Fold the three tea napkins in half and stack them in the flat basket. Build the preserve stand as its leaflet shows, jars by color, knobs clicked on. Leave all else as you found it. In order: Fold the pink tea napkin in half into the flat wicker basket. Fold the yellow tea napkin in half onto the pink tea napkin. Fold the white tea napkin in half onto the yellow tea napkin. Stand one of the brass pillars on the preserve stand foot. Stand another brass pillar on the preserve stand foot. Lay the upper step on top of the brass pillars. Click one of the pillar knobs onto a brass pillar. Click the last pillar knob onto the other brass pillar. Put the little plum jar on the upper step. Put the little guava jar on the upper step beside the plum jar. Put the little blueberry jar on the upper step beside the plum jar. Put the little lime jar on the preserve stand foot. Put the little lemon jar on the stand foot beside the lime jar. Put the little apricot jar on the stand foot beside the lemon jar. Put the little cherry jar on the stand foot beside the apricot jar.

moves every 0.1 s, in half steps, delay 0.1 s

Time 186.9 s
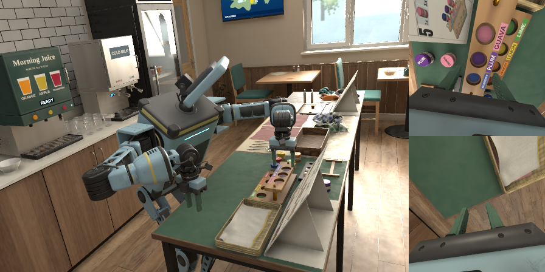C519 R472658515500600500574500432041e398612497 L576657586500600499412500547066e586611664

L565498544
L565500544502500500488e500494544
L565500544
L564502542500500500494
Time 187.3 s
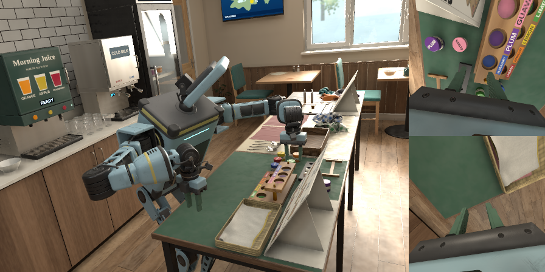C519 R472658515500600500574500432041e398612497 L590656596500600500412500547042e586611673

L558520528
L548540512
L527554502
L510554499
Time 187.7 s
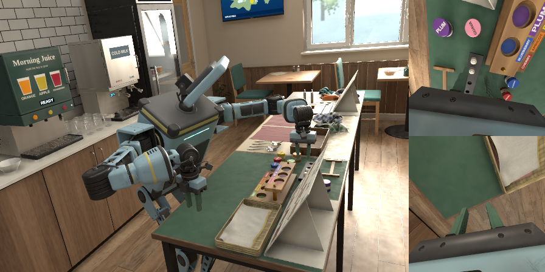C519 R472658515500600500574500432041e398612497 L602662601500600500412500547036e586614676

L502544500
L500530500
L498516500
hold
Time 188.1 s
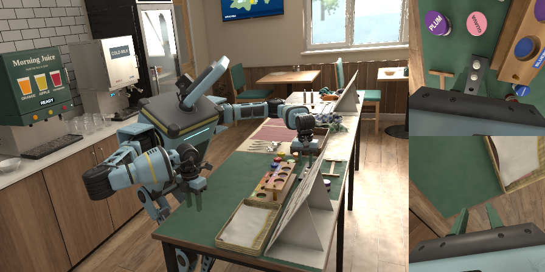C519 R472658515500600500574500432041e398612497 L603671601500600500412500547036e586617676

hold
hold
L500506500
L502516500
L502524500
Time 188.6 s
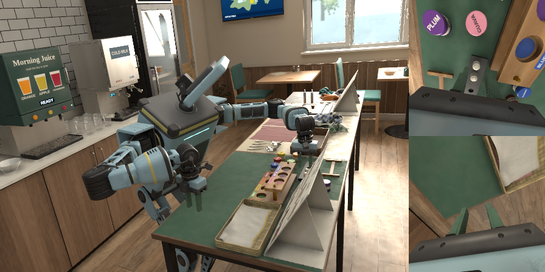C519 R472658515500600500574500432041e398612497 L602672601500600500412500547036e586618677

L502528498500500500497e500504498
L500530498
L500530498
L500528500
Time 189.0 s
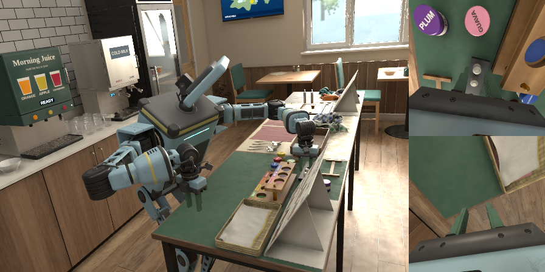C519 R472658515500600500574500432041e398612497 L603678601500600500412500547033e586620676

L500524502
L500516500
L500512500500500500497
L500506500500500500497
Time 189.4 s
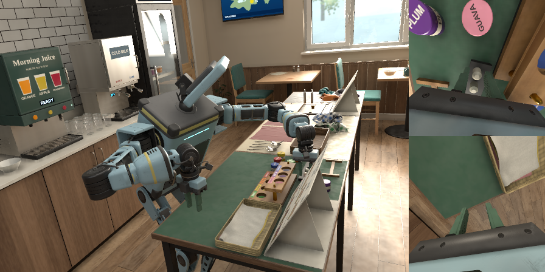C519 R472658515500600500574500432041e398612497 L603683601500600500412500547033e586622676

hold
hold
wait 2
L500500500500500500470
hold
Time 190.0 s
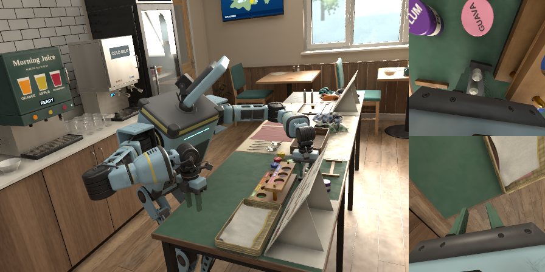C519 R472658515500600500574500432041e398612497 L603683601500600500412500547023e586622676

hold
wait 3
L500496500
L500492500
L500484500
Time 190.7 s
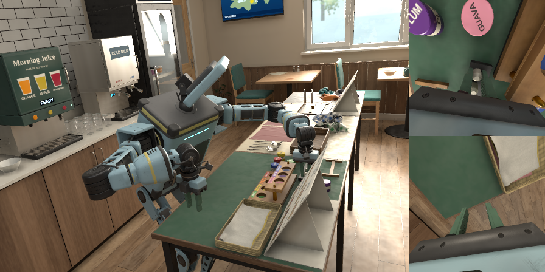C519 R472658515500600500574500432041e398612497 L603683601500600500412500547018e586621676

L500476500
L500464500
L500452500
L500432500
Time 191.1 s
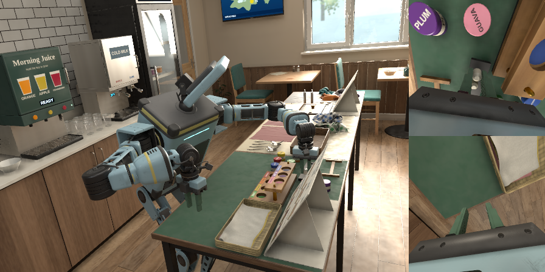C519 R472658515500600500574500432041e398612497 L603676601500600500412500547018e586619676

L498420498e502464498
L487422494e501460494
L472436488e501472490
L449456481
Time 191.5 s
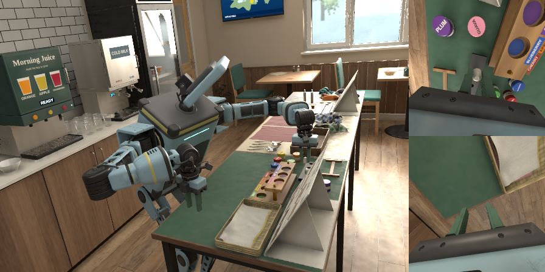C519 R472658515500600500574500432041e398612497 L601660600500600500412500547018e586612675

L430474473
L423480468
L422484462
L431490451
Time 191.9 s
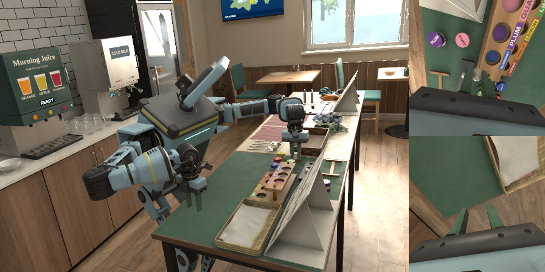C519 R472658515500600500574500432041e398612497 L586654594500600500412500547018e586610669

L439494440e495490436
L446498433e492490428
L452500428e488494425
L451500426e483498424
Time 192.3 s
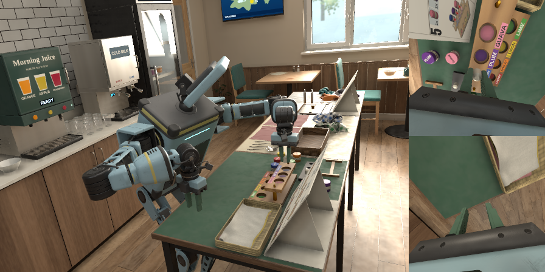C519 R472658515500600500574500432041e398612497 L572653581500600500412500547018e585609653

L451498424e477492420
L451502426
L454500428
L459506437
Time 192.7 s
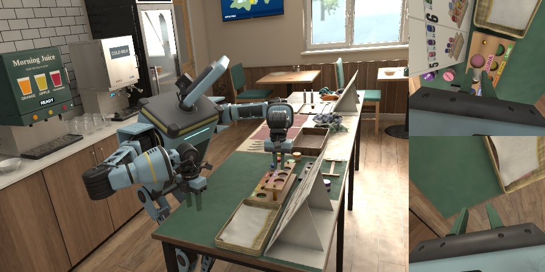C519 R472658515500600500574500432041e398612497 L562653564500600500412499547018e579608636

L467508450
L480514472
L493516491
hold
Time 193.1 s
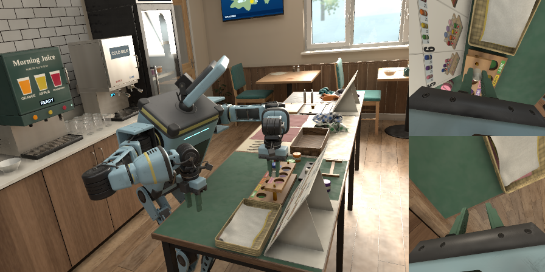C519 R472658515500600500574500432041e398612497 L556655555500600500412500547018e575609629

hold
hold
L500510500
L500522500
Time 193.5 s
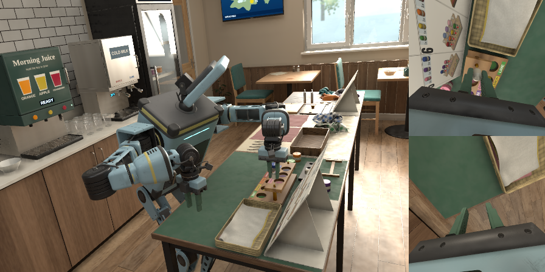C519 R472658515500600500574500432041e398612497 L556656555500600500412500547018e575610629

L500524500
L500518500
L500516502
L500512502
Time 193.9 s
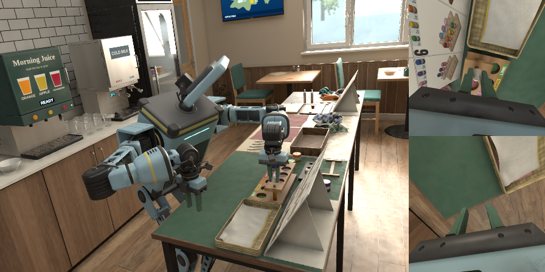C519 R472658515500600500574500432041e398612497 L556661555500600500412500547018e576612629

L500508500
hold
L500502500
hold
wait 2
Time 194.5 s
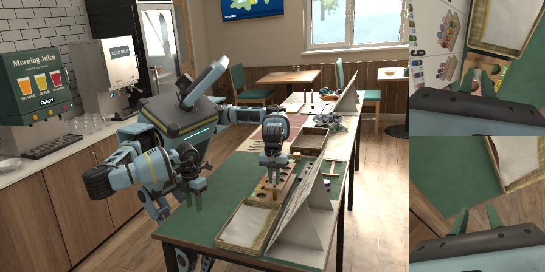C519 R472658515500600500574500432041e398612497 L556662555500600500412500547018e576613629

L500502500
L500504500
L500506500
L500506500
L500506500e500496498
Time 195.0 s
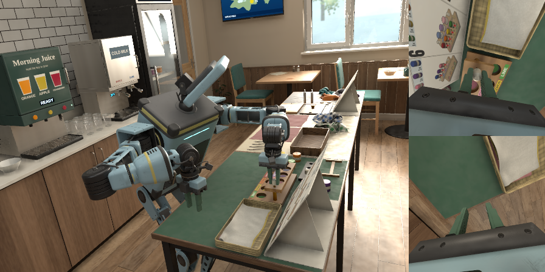C519 R472658515500600500574500432041e398612497 L556663555500600500412500547018e576613629

L500506500
L500506500
L500504500
hold
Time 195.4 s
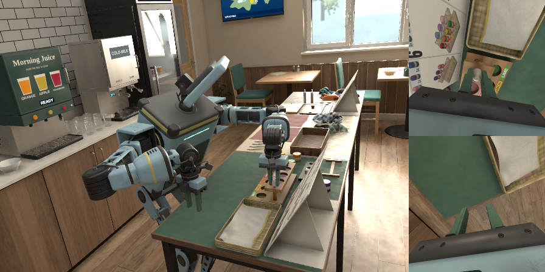C519 R472658515500600500574500432041e398612497 L556664555500600500412500547018e576613629

hold
L498504500
L500506500
L500506500
L500506500
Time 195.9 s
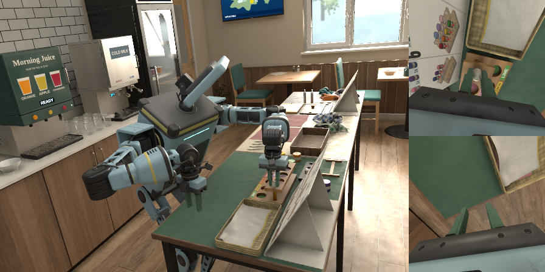C519 R472658515500600500574500432041e398612497 L556665555500600500412500547018e576614629

hold
hold
L500506500
L500508500
L500512500
L500514500
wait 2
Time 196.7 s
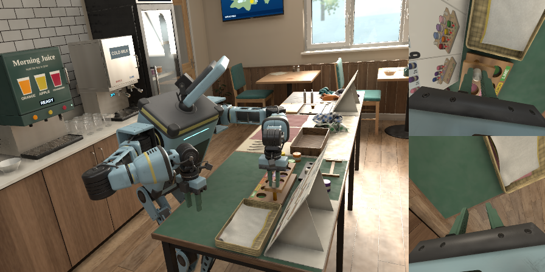C519 R472658515500600500574500432041e398612497 L556666555500600500412500547018e576614629

L500518500
L500520502
L500522502
L500524502
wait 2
L500518500
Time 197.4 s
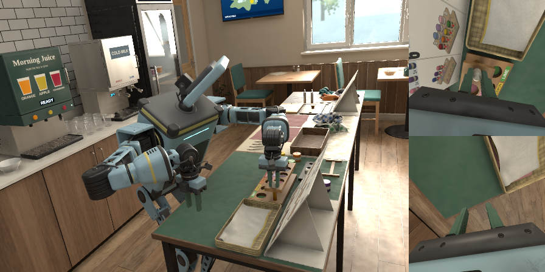C519 R472658515500600500574500432041e398612497 L556666555500600499412500547018e576614629

L500512502
L500506502
L500502500
L500498500
L500496500
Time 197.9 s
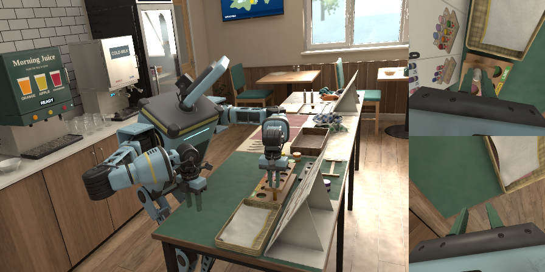C519 R472658515500600500574500432041e398612497 L556666555500600500412500547018e576614629

hold
L500494500
hold
hold
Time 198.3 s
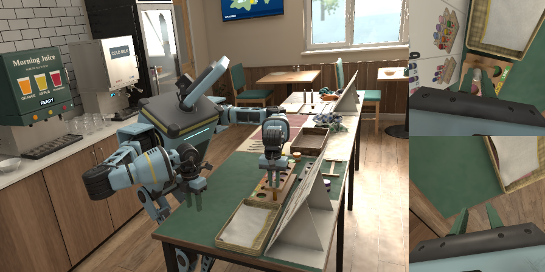C519 R472658515500600500574500432041e398612497 L556665555500600500412500547018e576614629

hold
L500502502
L500504502
L500506500
L500506500
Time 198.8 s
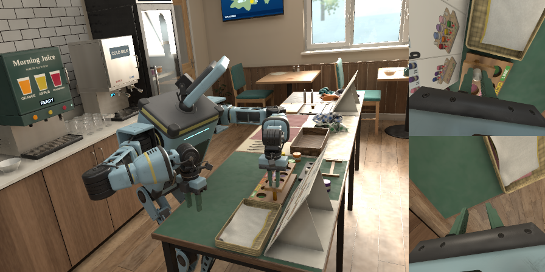C519 R472658515500600500574500432041e398612497 L556666555500600500412500547018e576614629

hold
hold
L500506500500500500516
hold
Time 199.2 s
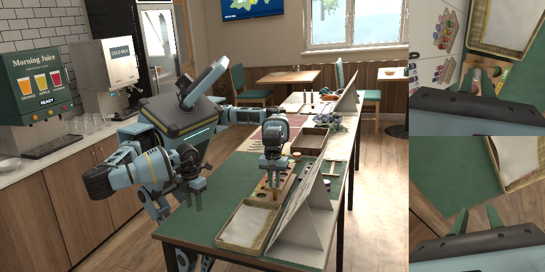C519 R472658515500600500574500432041e398612497 L556666555500600500412500547021e576614629

hold
hold
hold
hold
L500478500
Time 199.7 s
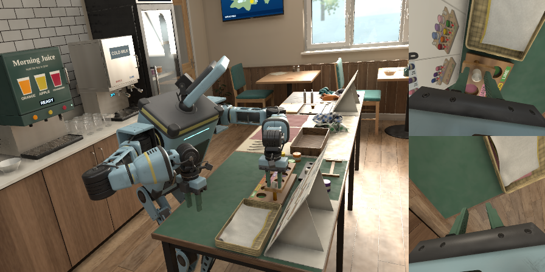C519 R472658515500600500574500432041e398612497 L556667555500600500412500547034e576615629

L502454502
L509440509e503462506
L519442520
L536460540
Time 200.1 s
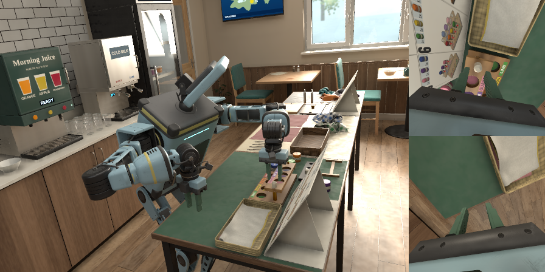C519 R472658515500600500574500432041e398612497 L558655557500600500412500547034e577608631

L550484558
L560496568
L562500570
L562500570e522500574
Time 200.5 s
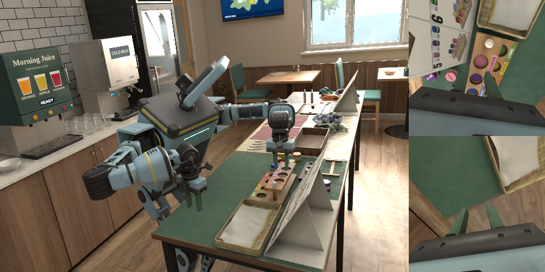C519 R472658515500600500574500432041e398612497 L570653571500600499412500547034e583609646

L562500568e518500572
L562500570e514502571
L562500570e510502571
L562500568e506500572
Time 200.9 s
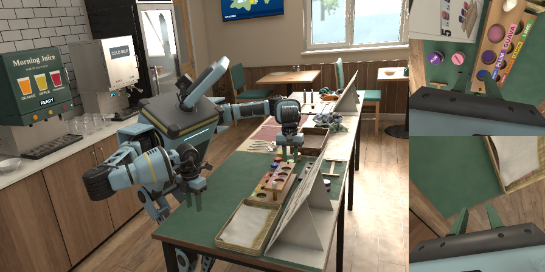C519 R472657515500600500574500432041e398612497 L584653586500600499412500547034e586609663

L562502568
L560504567
L557512563
L552530553
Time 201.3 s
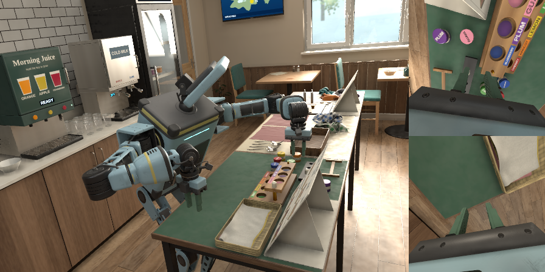C519 R472658515500600500574500432041e398612497 L597654601500600500412500547034e586610677

L544548542
L536558529
L529560520e498516514
L520548513
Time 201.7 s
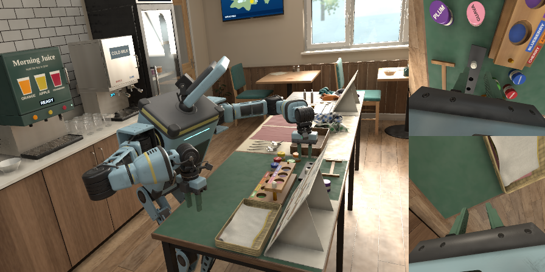C519 R472658515500600500574500432041e398612497 L605666609500600500412500547034e586615683

L513532508
L507518505
hold
hold
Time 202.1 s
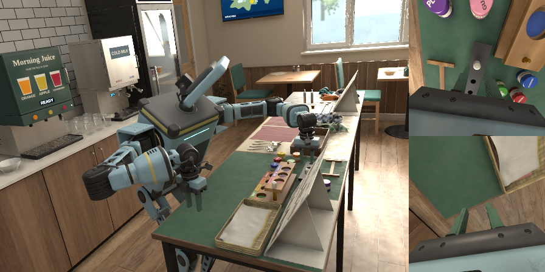C519 R472658515500600500574500432041e398612497 L607670610500600500412500547034e585616684

hold
L498532500
L500562500500500500497
L500564500
L500546500
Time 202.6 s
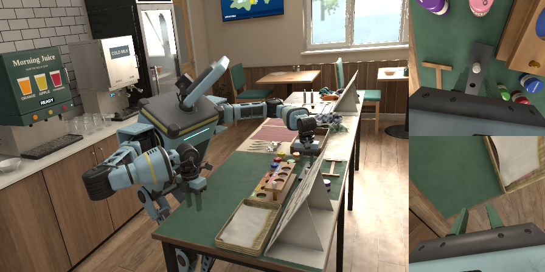C519 R472658515500600500574500432041e398612497 L607679610500600500412500547031e585620683

L500524500
L500508500
hold
hold
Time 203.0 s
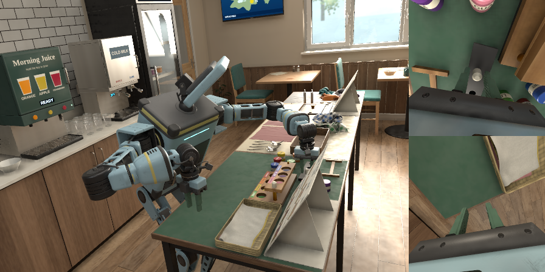C519 R472658515500600500574500432041e398612497 L607684610500600500412500547031e585622683

L500500500500500500469
hold
hold
hold
hold
